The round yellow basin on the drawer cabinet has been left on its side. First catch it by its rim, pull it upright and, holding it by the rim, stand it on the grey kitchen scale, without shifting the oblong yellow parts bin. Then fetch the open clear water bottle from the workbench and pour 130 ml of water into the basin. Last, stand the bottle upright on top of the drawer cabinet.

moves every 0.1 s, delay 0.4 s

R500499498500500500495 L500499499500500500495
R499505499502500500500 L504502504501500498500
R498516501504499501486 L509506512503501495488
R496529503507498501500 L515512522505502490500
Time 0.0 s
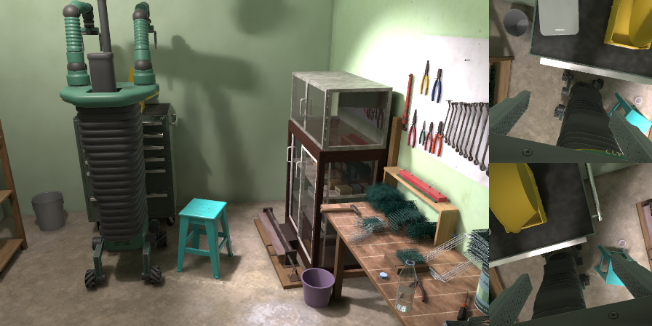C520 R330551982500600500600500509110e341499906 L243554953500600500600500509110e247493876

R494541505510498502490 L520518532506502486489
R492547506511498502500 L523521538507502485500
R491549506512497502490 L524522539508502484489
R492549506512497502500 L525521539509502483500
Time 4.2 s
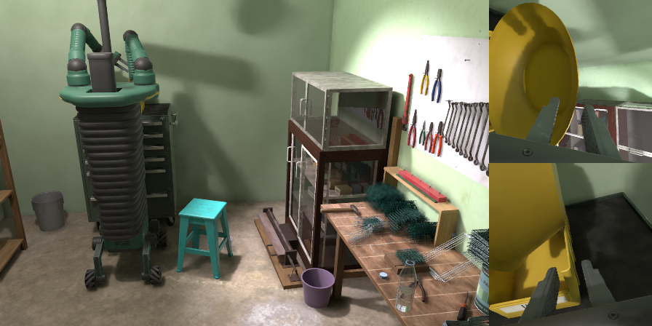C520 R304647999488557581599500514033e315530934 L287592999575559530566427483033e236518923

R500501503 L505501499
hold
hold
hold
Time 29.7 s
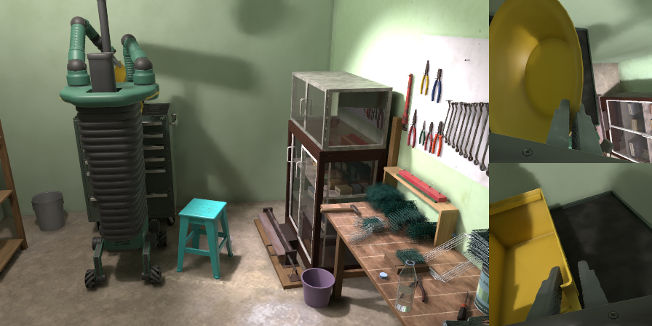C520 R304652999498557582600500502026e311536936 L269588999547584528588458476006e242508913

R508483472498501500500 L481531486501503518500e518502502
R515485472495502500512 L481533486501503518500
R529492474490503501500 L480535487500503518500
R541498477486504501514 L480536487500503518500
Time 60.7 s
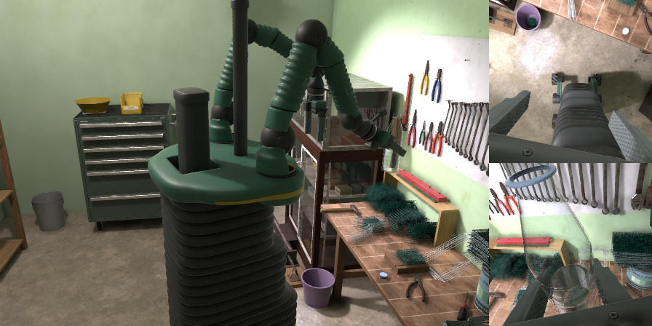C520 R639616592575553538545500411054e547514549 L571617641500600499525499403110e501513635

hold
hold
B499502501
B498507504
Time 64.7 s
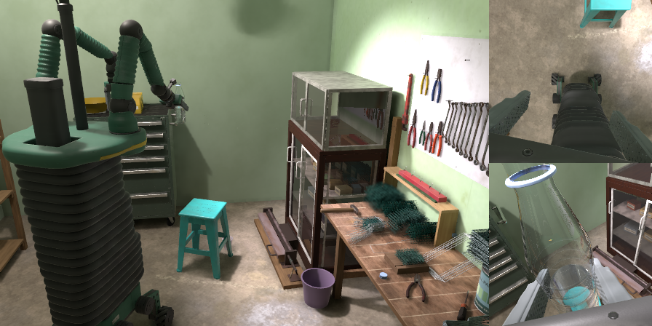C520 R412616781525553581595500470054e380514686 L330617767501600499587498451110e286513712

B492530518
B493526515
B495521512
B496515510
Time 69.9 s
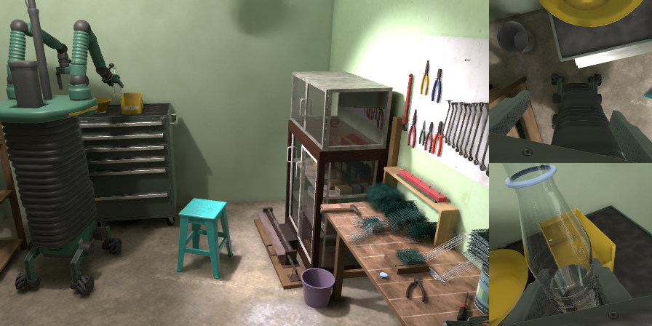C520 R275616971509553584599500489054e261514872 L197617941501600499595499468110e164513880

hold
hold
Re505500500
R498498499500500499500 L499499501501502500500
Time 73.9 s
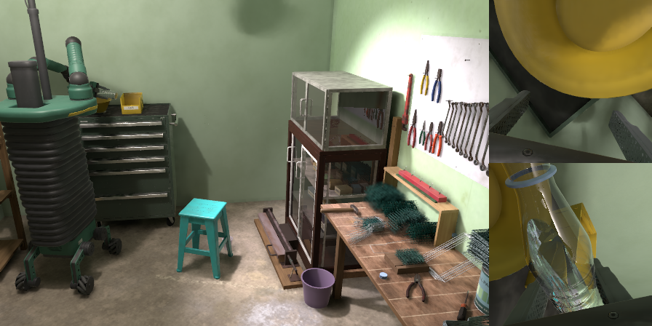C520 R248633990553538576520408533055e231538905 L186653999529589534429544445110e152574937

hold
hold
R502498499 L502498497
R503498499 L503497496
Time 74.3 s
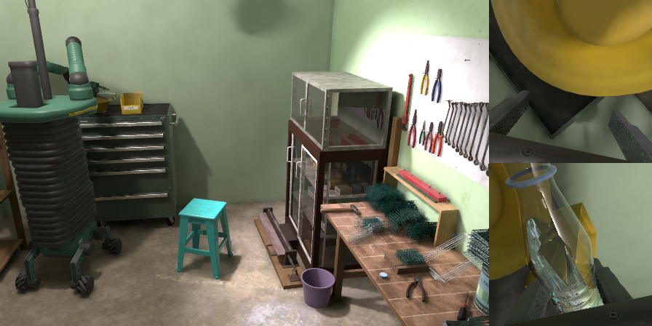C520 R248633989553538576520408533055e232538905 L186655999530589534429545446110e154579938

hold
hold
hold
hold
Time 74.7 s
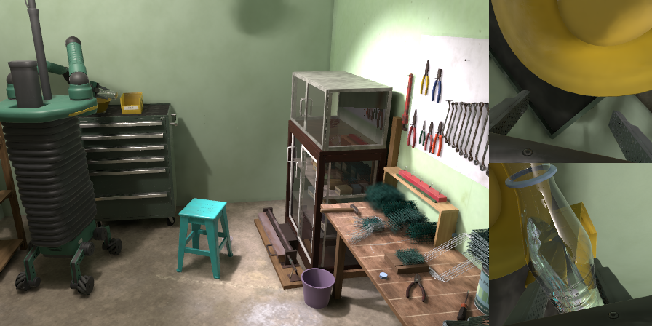C520 R249633990553538576520408533055e232538905 L186655999529589535429545446110e154579938

hold
hold
hold
hold
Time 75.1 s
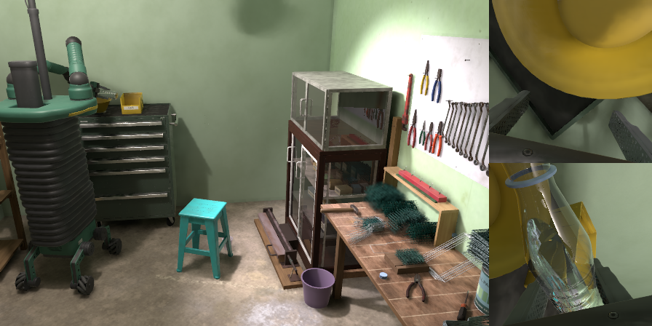C520 R249633990553538576520408533055e232538905 L186655999529589535429545446110e154578937

R501500498500500497500
R501502498500500493500e499511509
R501503498499500492500
R502502499499500492500e499512510
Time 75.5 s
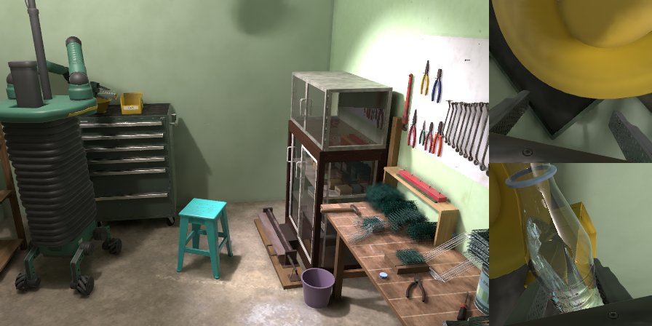C520 R249633990553538576520408533055e232538905 L186655999529589535429545446110e154578937

R501502499500500493500
R502501498500500494500 L501498497
R501500498500500496500
R501499498500500497500e503506505
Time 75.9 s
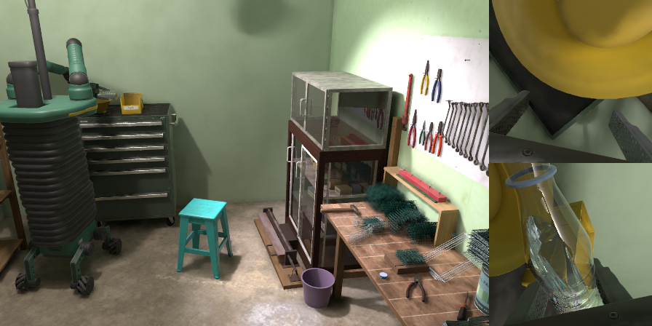C520 R249635989556535575513407533055e231541907 L186655999529589535429545446110e154578937

R501499498500500497500
R502498499500500498500
R501498499500500498500
R500498498500500498500
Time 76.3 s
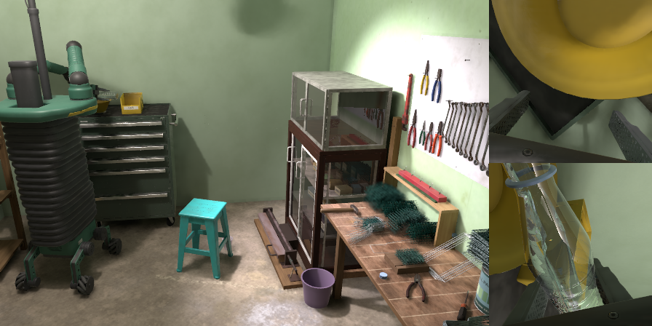C520 R250636990559530575505406534055e229545910 L186655999529589535429545446110e154578937

R500498498
R501498498500500499500
hold
hold
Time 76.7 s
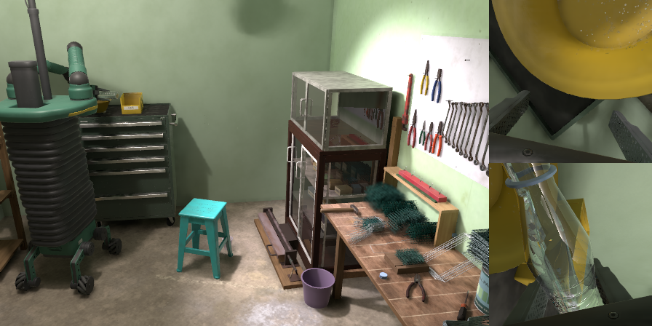C520 R250636990560528575501406534055e230546911 L186655999529589535429545446110e154578937

R501498499500500500500
hold
hold
R501498498500500499500
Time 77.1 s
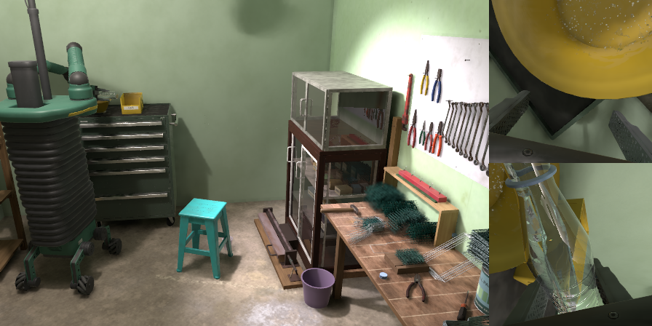C520 R250636989561527575499406534055e229547911 L186655999529589535429545446110e154578937

hold
hold
hold
hold
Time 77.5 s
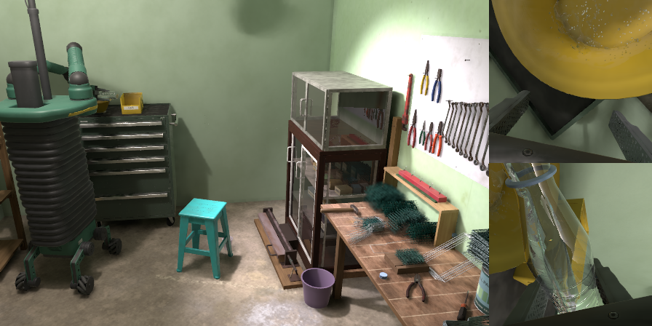C520 R250636990561527575499406534055e229547911 L186655999529589535429545446110e154578937

R501498499500500499500
hold
hold
hold
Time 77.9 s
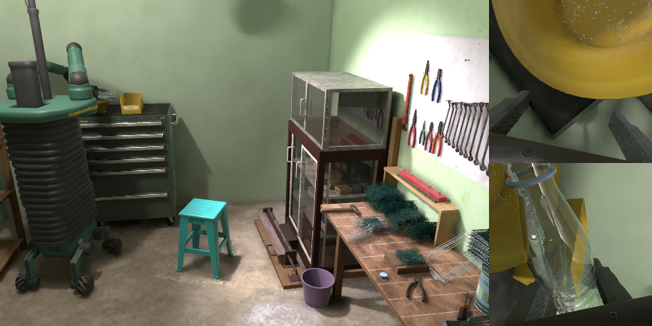C520 R250636989561526575498406535055e229547911 L186655999529589535429545446110e154578937

hold
R501498498500500499500
hold
hold
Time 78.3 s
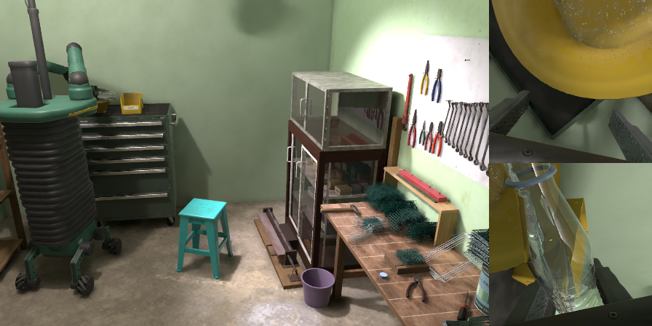C520 R250636990561526575497406535055e229548911 L186655999529589535429545446110e154578937

R501498499
hold
R501498499500500499500
Re505504504
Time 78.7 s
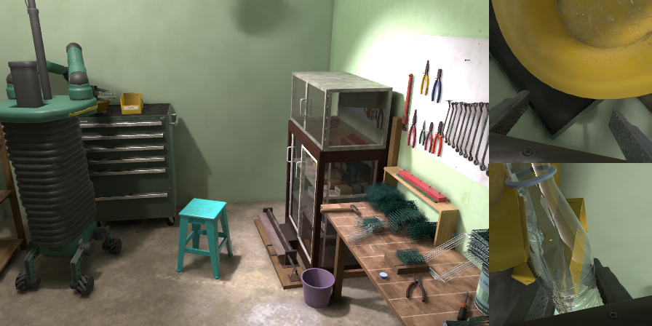C520 R250636989561525575496406535055e229548911 L186655999529589535429545446110e154578937

R501498498
hold
hold
hold
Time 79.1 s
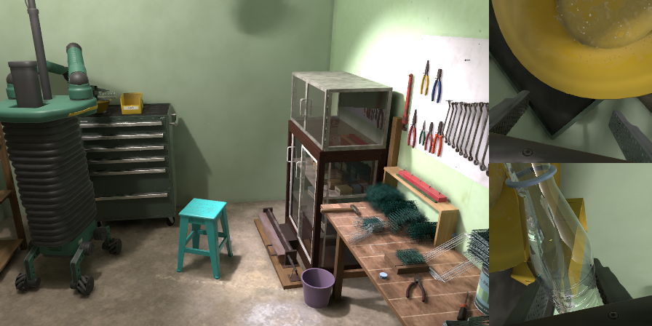C520 R250636990562525575495406535055e228548911 L186655999529589535429545446110e154578937

hold
hold
hold
hold
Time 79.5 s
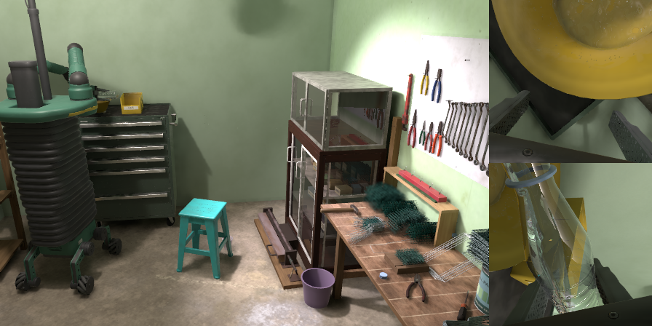C520 R250636989562525575495406535055e230548912 L186655999529589535429545446110e154578937

R500498498
hold
hold
hold
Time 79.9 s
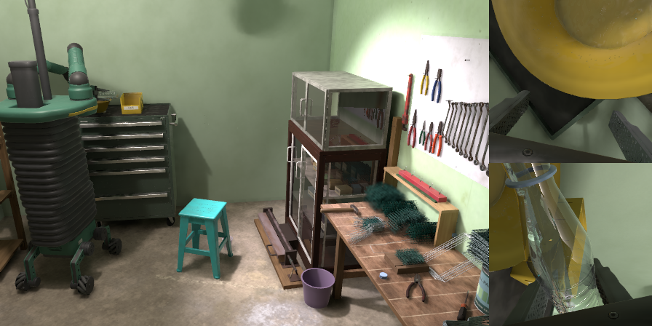C520 R250636989562525575495406535055e230548912 L186655999529589535429545446110e154578937

hold
hold
hold
hold
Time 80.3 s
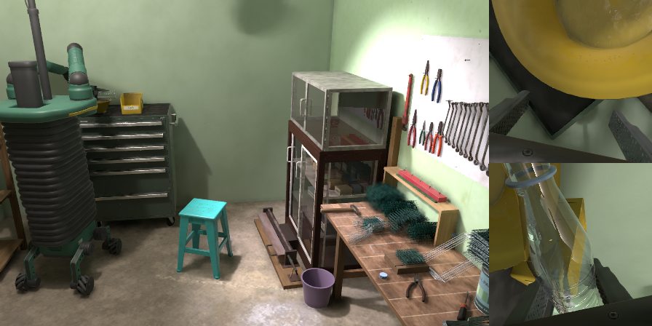C520 R250636989562525575495406535055e230548912 L186655999529589535429545446110e154578937

hold
hold
R501498499500500499500
hold
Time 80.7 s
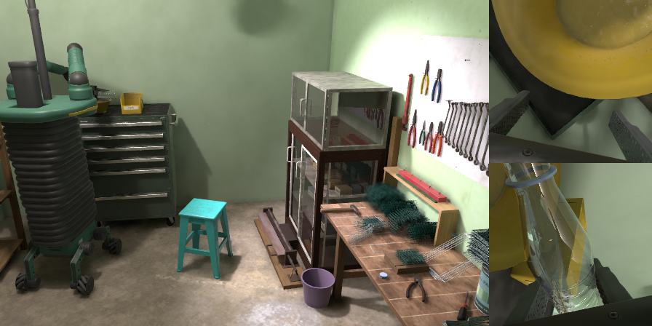C520 R250636989562525575495406535055e230548912 L186655999529589535429545446110e154578937

R501499499500500499500
hold
hold
R501498498
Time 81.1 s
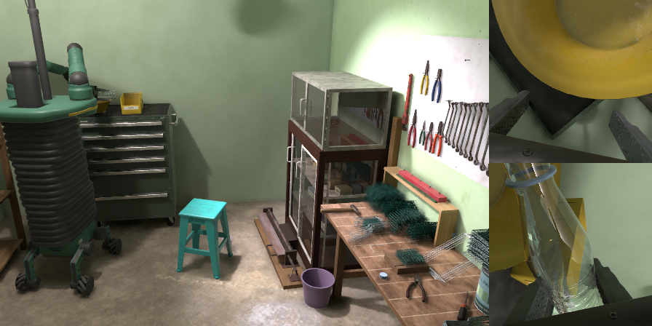C520 R250636989562524575494406535055e230548912 L186655999529589535429545446110e154578937

hold
hold
R500498499501500508500
R500497499502500516500
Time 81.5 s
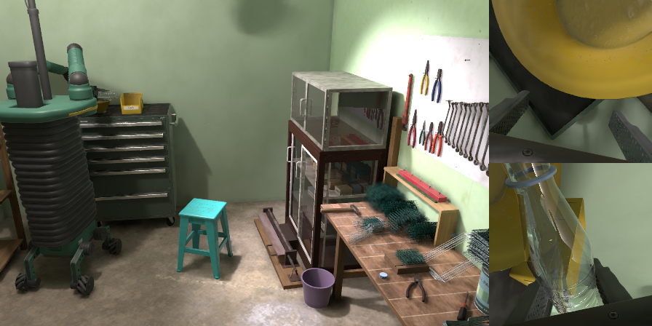C520 R250636990562524575493407535055e229549912 L186655999529589535429545446110e154578937

R500493498502500519500
R500491498502500517500
R501493498501500511500
hold
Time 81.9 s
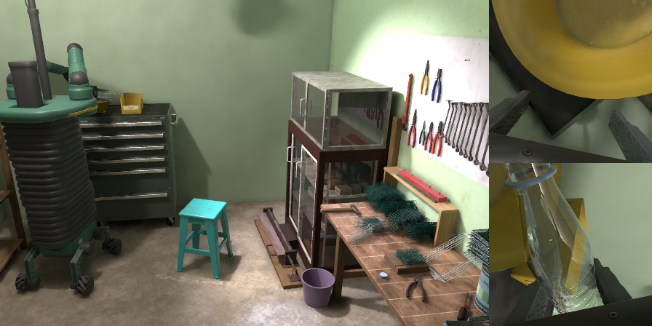C520 R249636989561526575498406535055e230547911 L186655999529589535429545446110e154578937

R500498500
hold
hold
R501498498
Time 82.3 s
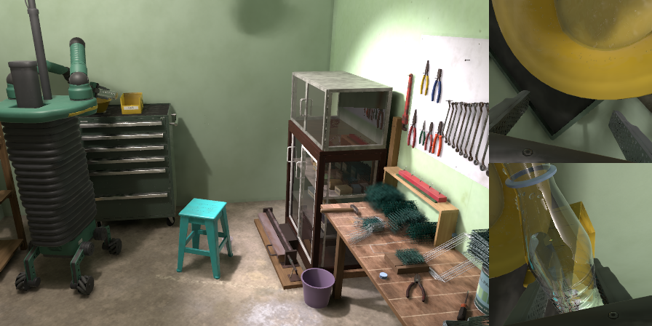C520 R249633989554538576519407532054e237539907 L187655999529589535429545446110e154578937

hold
hold
hold
hold
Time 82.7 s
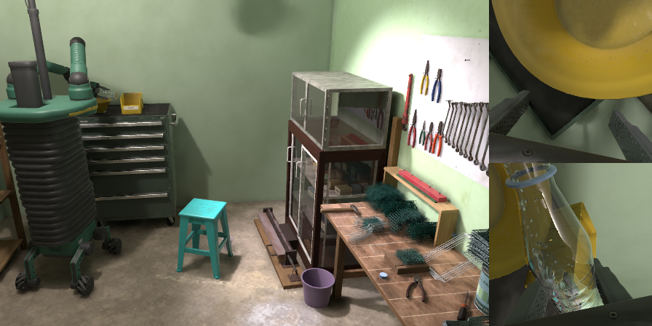C520 R249633990553538576520408533055e237539907 L186655999529589535429545446110e154578937

hold
hold
hold
hold
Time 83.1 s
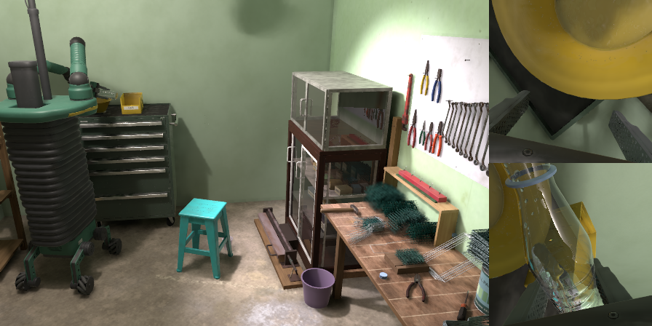C520 R249633989553538576520408532055e237539907 L186655999529589535429545446110e154578937

hold
hold
hold
hold
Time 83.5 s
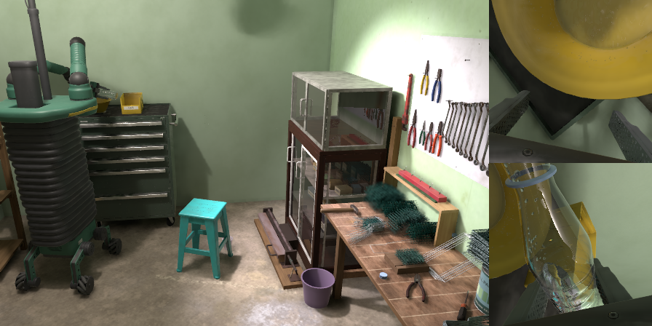C520 R249633989553538576520408532055e237539907 L186655999529589535429545446110e154578937

hold
hold
hold
hold
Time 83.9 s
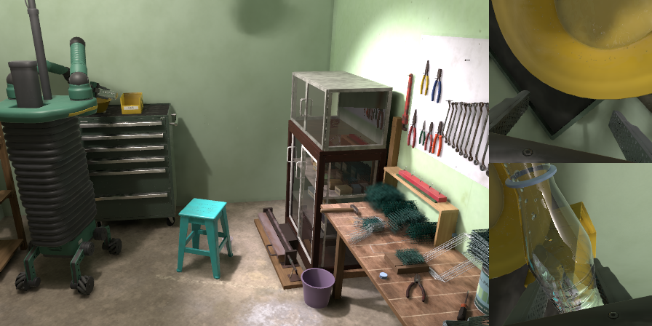C520 R249633989553538576520408533055e237539907 L186655999529589535429545446110e154578937

hold
hold
hold
hold
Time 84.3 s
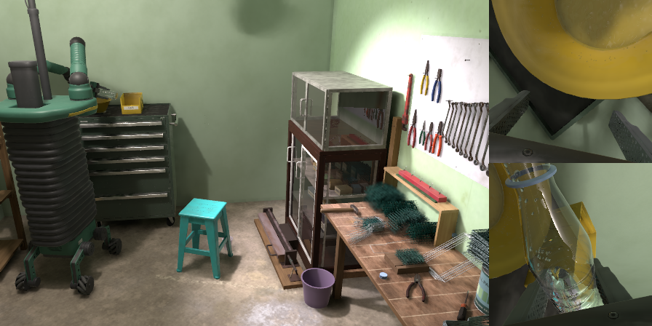C520 R249633989553538576520408533055e237539907 L186655999529589535429545446110e154578937

hold
hold
hold
hold
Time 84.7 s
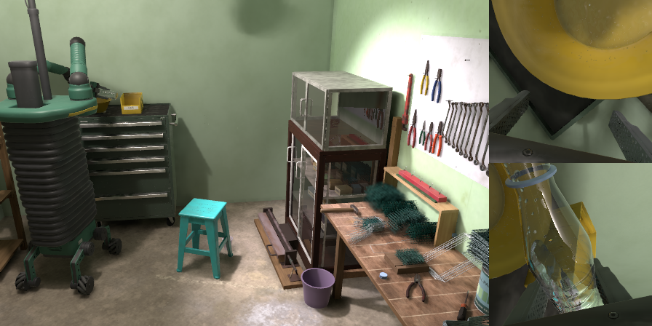C520 R249633989553538576520408533055e237539907 L186655999529589535429545446110e154578937

hold
hold
hold
hold
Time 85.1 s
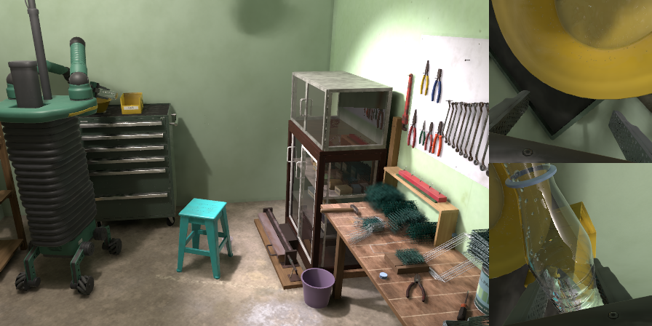C520 R249633989553538576520408533055e237539907 L186655999529589535429545446110e154578937

hold
hold
hold
hold
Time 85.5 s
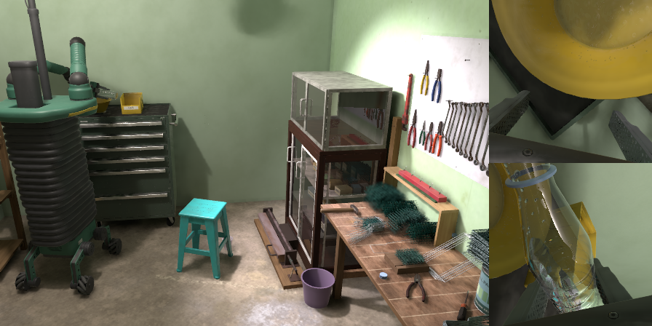C520 R249633989553538576520408533055e237539907 L186655999529589535429545446110e154578937

hold
hold
hold
hold
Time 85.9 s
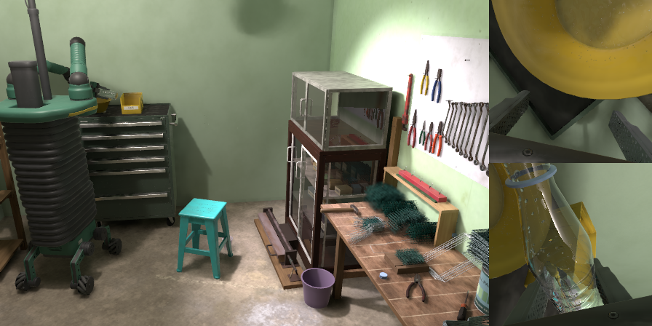C520 R249633989553538576520408533055e237539907 L186655999529589535429545446110e154578937

hold
hold
hold
R508493500502501503500 L500493494
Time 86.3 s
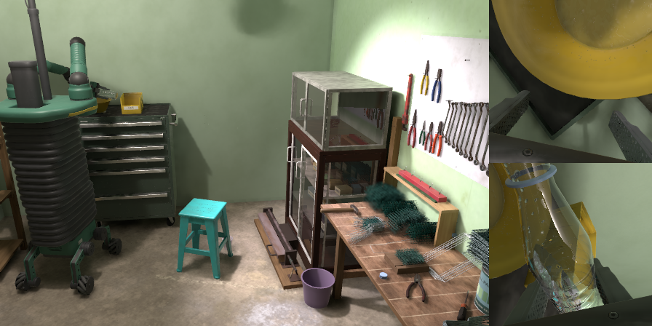C520 R249633989553538576520408533055e237539907 L186655999529589535429545446110e154578937

R516487502503503507500 L500488490500499500500
R526480502505505511500 L500481485500498500500
R532475503506506514500 L500477481499498500500
R535473504507506515500 L499474479499498500500
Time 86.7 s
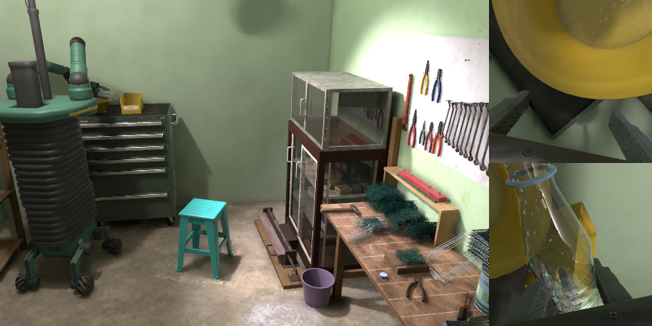C520 R249633989553538576520408533055e237539907 L186655999529589535429545446110e154578937

R535473504507506515500 L500475480499498500500
R534475504506506515500 L500476481499497500500
R533478504506506515500 L500476481
R533481505507506515500 L499476481499498499500
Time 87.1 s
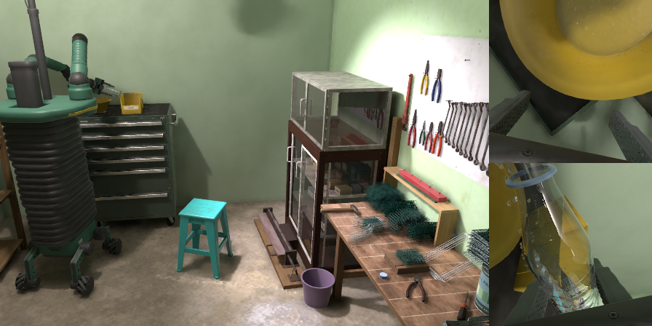C520 R259626991552541575536410524055e244532903 L186649999529589535430544444110e149565934

R534483505507507515500 L499476481499498499500
R535485504506507515500 L498476481499498500500
R536487505507506515500 L498475481499498500500
R537491505507506515500 L499476481498497500500
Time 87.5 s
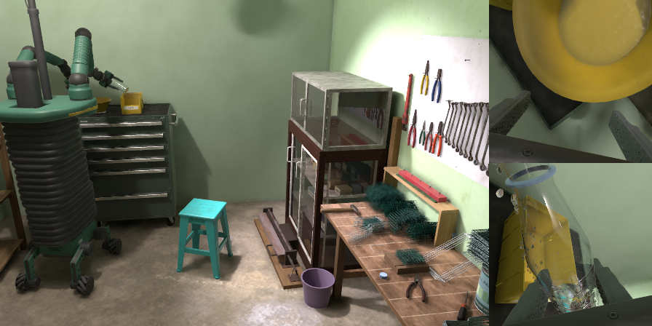C520 R273616994549545574557419512054e253525894 L185639999527589536432544441110e146552928

R537493505507507516500 L499476482
R538495505507507516500 L499476482499498500500
R538498505507506516500e527505501 L499476481499498500500
R537499505508506515500e530507501 L499476481499497499500
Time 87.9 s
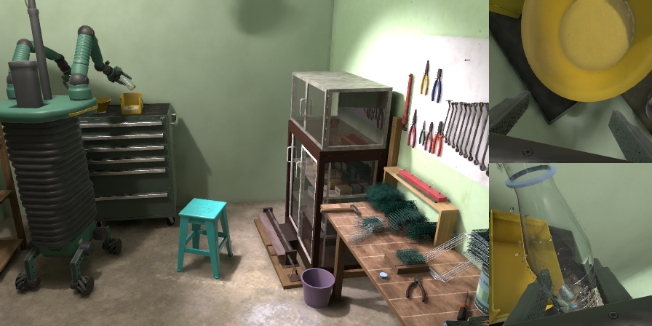C520 R288610997546549574575434498054e260522890 L185629999527589536435544439110e145541921

R537500505508507515500e530509501 L499477482
R537501505507507516500 L498481485499498500500
R536502506507506516500 L499486489
R534505506507505514500 L500492494
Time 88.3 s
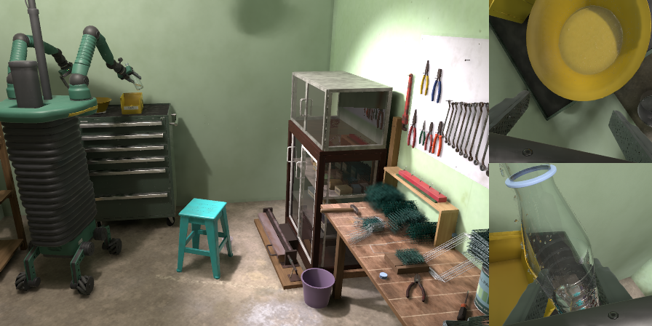C520 R305609999541552575588455484054e269522889 L184619999525590536437543435110e145532913

R531510505506505512500
R524518503505504510500 L499499499
R516524502504503508500
R510531501503502505500
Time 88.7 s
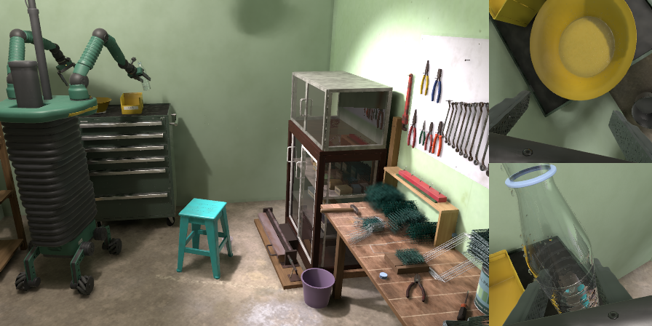C520 R321610999536553577593479470054e283527888 L184611999525590536439543433110e145526906

R505538500
R500545499e526536509
R499548498500500500500
R499543498
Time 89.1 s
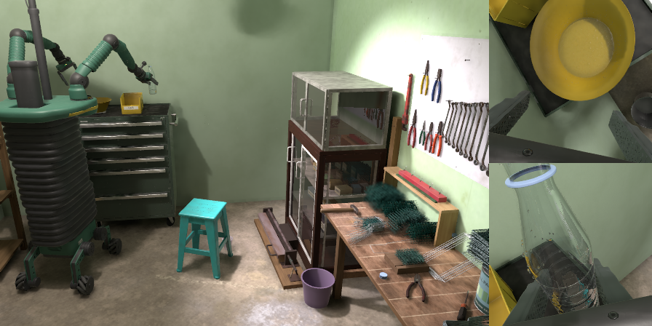C520 R332618999533553578593497464054e297536889 L184610999525590535439543433110e145526906

R498534499
R498523498
R498513498
R498504498
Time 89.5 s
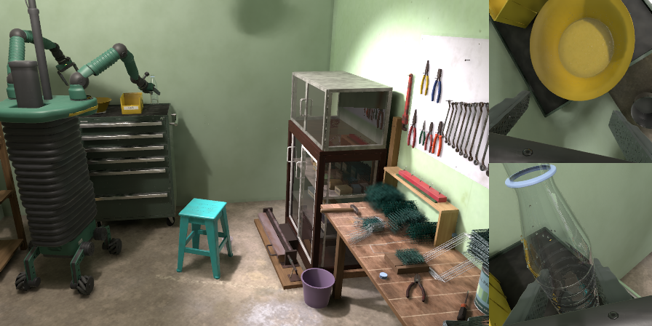C520 R334638999532553578593499463054e308550892 L184610999525590535439543433110e145526906

hold
hold
R499498499
hold
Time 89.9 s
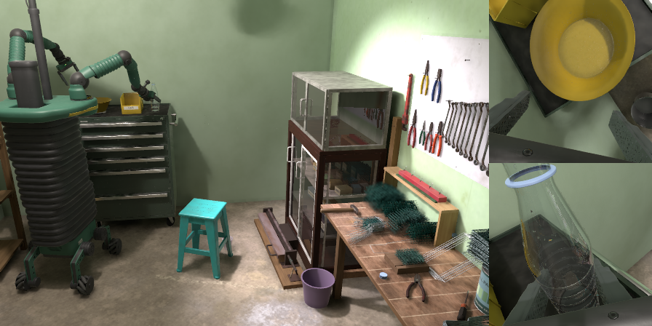C520 R334650999532553579593499463054e312559894 L184611999525590535439543433110e145526906

L497499499
hold
L497499499
hold
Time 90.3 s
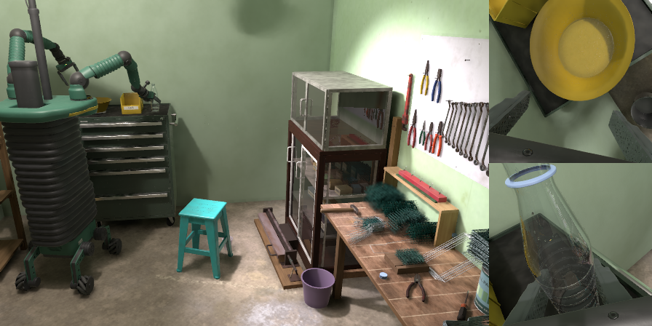C520 R334650999532553579593499463054e312560894 L184610999525590535439543433110e145526906

hold
L499498499
hold
R499499499
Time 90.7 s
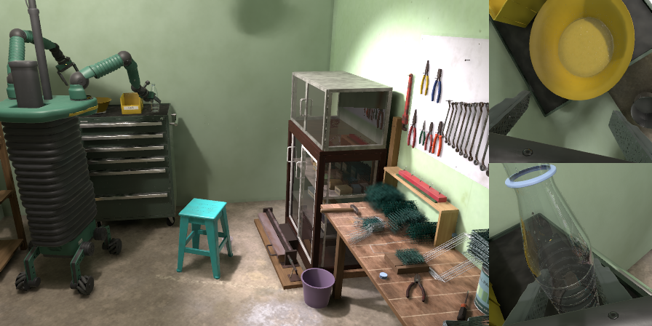C520 R334650999532553579593499463054e312560894 L183611999525590535439543433110e145526906

R499500499
R499501499
R498502499
R498503498
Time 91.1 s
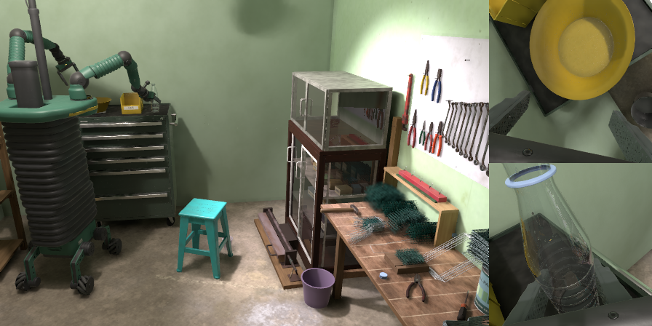C520 R334650999532553579593499463054e312560894 L183611999525590535439543433110e145526906

R499504498
R499504499
R499503499
R499503499
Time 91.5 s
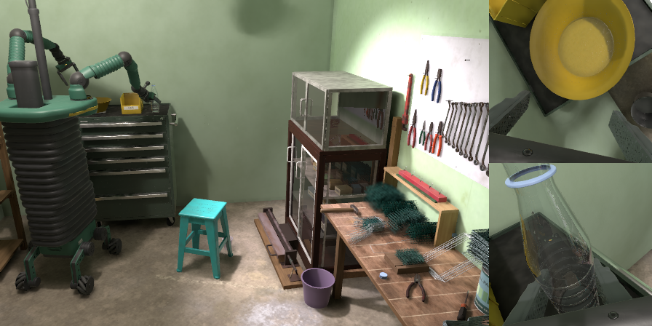C520 R334652999532553579593499463054e312561895 L183611999525590535439543433110e145526906

R499503499
R499498499
R499498499
hold
